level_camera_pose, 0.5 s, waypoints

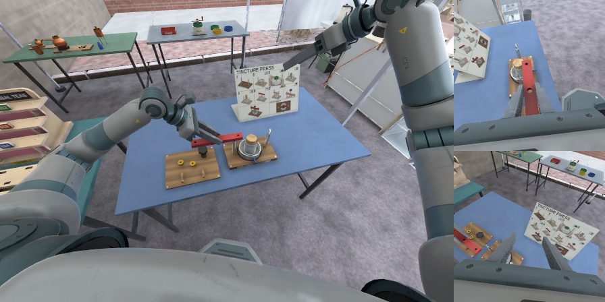R 240 237 579, -45 70 55, 78 0 63, 71. L -38 452 411, 66 74 15, 22 0 -98, 30. Base. Camera 663, 0 79 61, 100 0 0
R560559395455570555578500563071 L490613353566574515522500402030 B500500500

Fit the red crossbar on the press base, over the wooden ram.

L529615372566573516524500403024
